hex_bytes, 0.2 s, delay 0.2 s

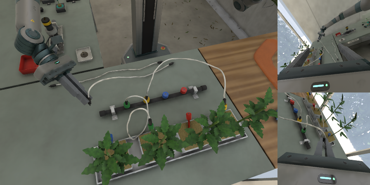R -182 498 260, 66 52 -54, -32 -46 -83, 10. L 336 321 635, -90 19 -38, -32 31 90, 128. Camera 676, 1 87 50, 100 -1 0

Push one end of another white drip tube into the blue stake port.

8258469616D68AB94EFFA800800800800800800000
